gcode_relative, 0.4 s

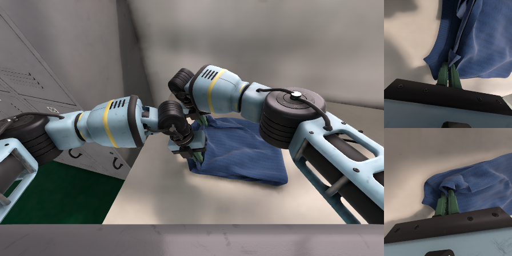R 586 -49 825, -3 -38 -92, -14 -91 38, 4. L 427 -22 822, -10 -37 -93, -11 -92 38, 5. Base. Head 0 52. Camera 189 0 1303, 62 0 -79, 0 -100 0

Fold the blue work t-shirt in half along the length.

T1 G91 G1 X-0.3 Y0.8 Z-1.9 A0.9 B-0.5 C0.5 S17.4
T2 G91 G1 X-0.4 Y-0.4 Z0.8 A1.0 B0.1 C0.6 S17.8
